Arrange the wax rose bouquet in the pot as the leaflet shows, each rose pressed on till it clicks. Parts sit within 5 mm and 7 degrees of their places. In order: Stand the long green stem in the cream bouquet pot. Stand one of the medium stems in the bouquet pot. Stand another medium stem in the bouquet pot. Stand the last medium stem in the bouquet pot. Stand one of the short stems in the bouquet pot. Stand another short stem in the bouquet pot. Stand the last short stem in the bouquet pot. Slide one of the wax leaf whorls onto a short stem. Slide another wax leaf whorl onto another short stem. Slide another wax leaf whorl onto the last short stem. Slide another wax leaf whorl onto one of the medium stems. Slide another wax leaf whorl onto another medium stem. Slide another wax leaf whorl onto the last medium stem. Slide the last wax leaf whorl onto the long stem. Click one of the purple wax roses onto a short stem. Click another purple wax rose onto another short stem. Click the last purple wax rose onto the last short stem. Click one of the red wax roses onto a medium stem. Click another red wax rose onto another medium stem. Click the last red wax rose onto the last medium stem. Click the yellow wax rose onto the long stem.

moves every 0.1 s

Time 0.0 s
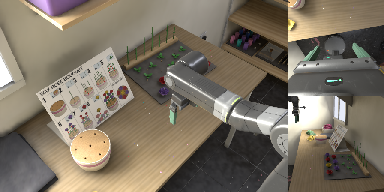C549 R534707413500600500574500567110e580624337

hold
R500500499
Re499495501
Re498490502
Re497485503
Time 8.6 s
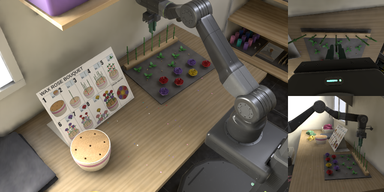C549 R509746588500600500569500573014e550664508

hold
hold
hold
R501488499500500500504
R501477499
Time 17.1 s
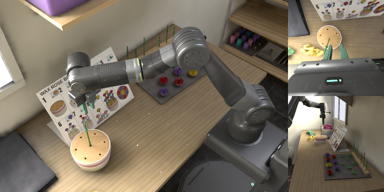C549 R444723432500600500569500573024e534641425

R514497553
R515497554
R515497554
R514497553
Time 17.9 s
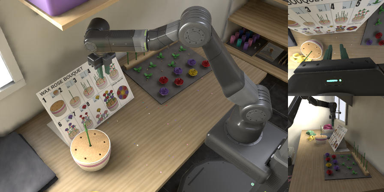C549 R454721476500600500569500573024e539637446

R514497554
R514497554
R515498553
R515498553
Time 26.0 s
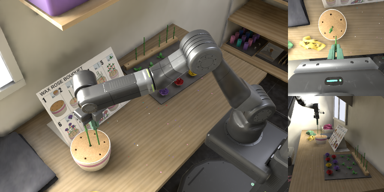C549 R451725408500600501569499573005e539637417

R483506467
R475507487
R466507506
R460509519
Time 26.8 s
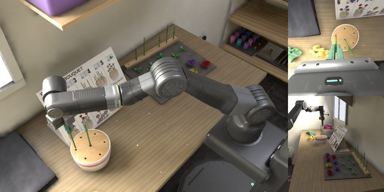C549 R425732411500600500569500573005e518662415

hold
hold
hold
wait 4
R502498501
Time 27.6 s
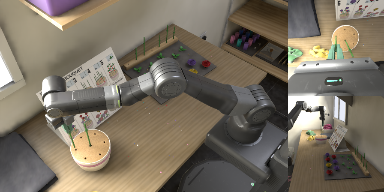C549 R425732412500600500569500573005e517663415

hold
hold
hold
R503502498
R504504497
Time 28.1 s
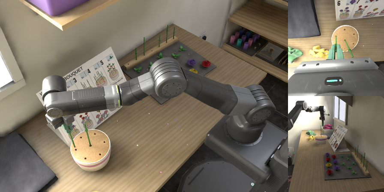C549 R425733412500600500569500573005e517663415

R504504497
R503504499
R502506500
R501508500
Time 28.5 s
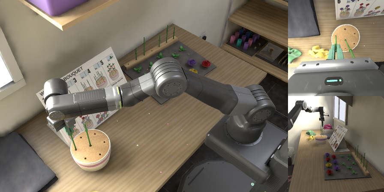C549 R426735411500600500569500573005e518663415

R501511500
R502513500
R502515500
R502516500
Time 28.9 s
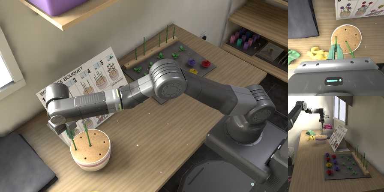C549 R426740411500600500569500573005e517664415

R501514500
R501510500
hold
hold
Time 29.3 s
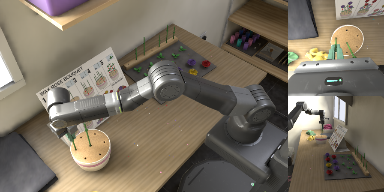C549 R425746411500600500569500573005e516665414

R502500500500500500519
hold
hold
hold
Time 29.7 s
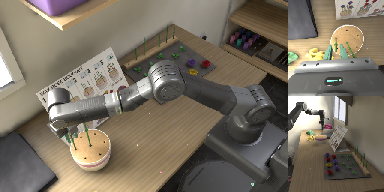C549 R425746411500600500569500573024e516665414

hold
hold
hold
R501488500
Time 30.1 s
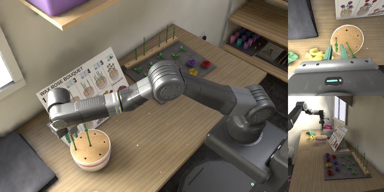C549 R426746411500600500569500573024e516665414

R502477501
R503471504
R505472509
R511479522
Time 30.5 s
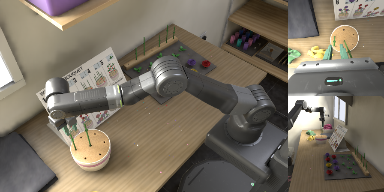C549 R427734414500600500569500573024e518662416

R518487536
R522491547
R523492550
R523492551
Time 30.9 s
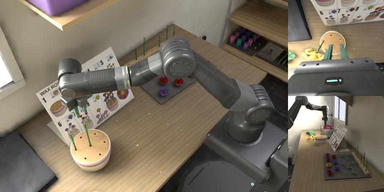C549 R435731434500600500569500573024e525651425

R524491551
R524491552
R524491552
R523492551
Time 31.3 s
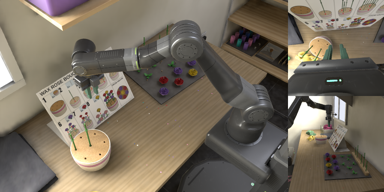C549 R445728456500600500569500573024e531643436

R524492551
R524491551
R524491552
R524492552
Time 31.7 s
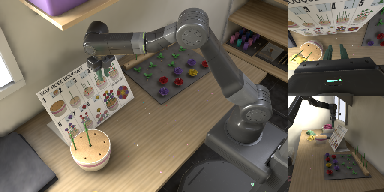C549 R455724479500600500569500573024e537638446

R524492551
R524492551
R523492551
R523493552
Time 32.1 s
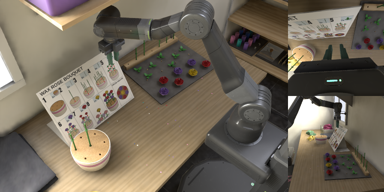C549 R464721501500600500569500573024e541637456

R524495552
R524497552
R524498551
R524502551
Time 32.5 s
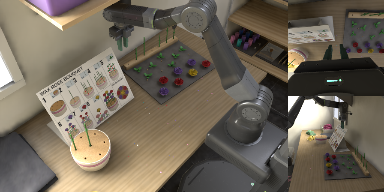C549 R474721523500600500569500573024e544638466

R523507551
R523513550
R522517549
R522521547
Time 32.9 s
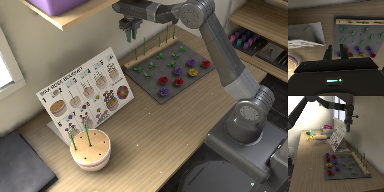C549 R483727545500600500569500573024e545643478

R521523546
R521524546
R521524546
R521524545
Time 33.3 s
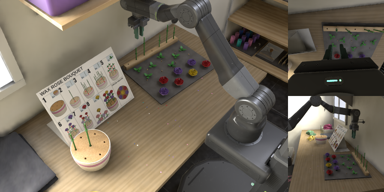C549 R492738565500600500569500573024e545652492

R520523543
R516518534
R511512523
R506505511
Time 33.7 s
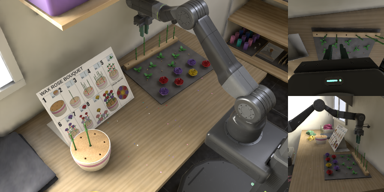C549 R498745579500600500569500573024e545662502

hold
R500499499
hold
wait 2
R500499498
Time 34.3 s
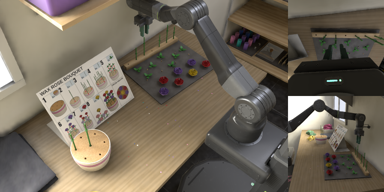C549 R498745579500600500569500573024e545662502

hold
hold
hold
R500507499
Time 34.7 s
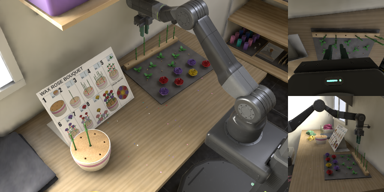C549 R497745579500600500569500573024e545662502

R500515499
R500522499
R500524499
R500520499
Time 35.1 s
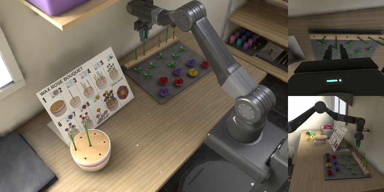C549 R497755579500600500569500573024e544665504

R500511499
R501503499
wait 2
R500499499500500500476
hold
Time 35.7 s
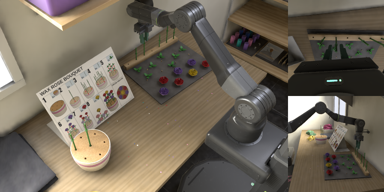C549 R497757579500600500569500573024e543667504

hold
hold
hold
hold
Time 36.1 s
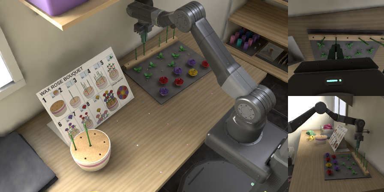C549 R497757579500600500569500573005e543667504

hold
hold
R501490499500500500497
R501479499500500500504
R501471496
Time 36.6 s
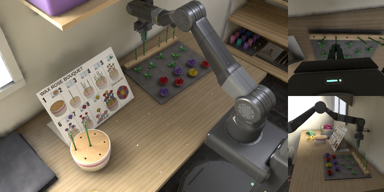C549 R497753579500600500569500573005e544665503

R501471490
R501478475
R502486462
R499489452
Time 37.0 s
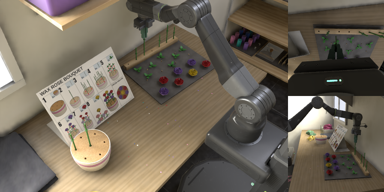C549 R498744569500600500569500573005e547654496

R496489447
R492488446
R489489447
R487489448
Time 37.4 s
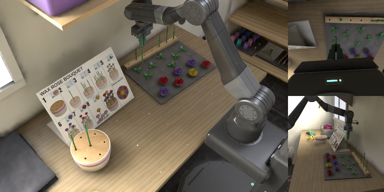C549 R494739547500600501569500573005e549642482

R487489448
R487489448
R486490448
R486492448
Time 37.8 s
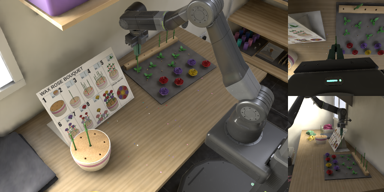C549 R488735524500600500569499572005e550635469

R486494448
R486496447
R487497447
R487498447
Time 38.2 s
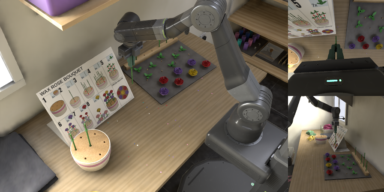C549 R482733502500600501569499572005e550631457

R486497448
R486498448
R486499448
R487499447
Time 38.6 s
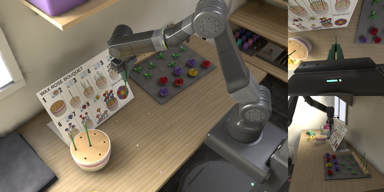C549 R476733482500600501569499572005e550629447

R487498447
R487498447
R487498448
R487498448
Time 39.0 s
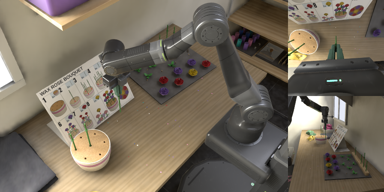C549 R469733456501600501569499572005e548629437

R487498448
R487499448
R487499448
R485498448
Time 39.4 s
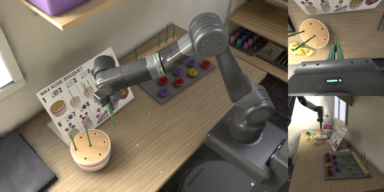C549 R463732434501600501569499572005e545631427

R483498449
R481499451
R479499455
R482499465
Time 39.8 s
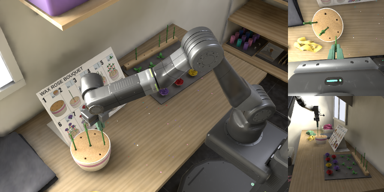C549 R456732415501600501569499573005e540637417

R487499476
R494498489
hold
hold
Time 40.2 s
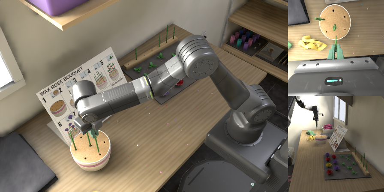C549 R451732406500600500569500573005e537640414

hold
R501500500
hold
R502500501
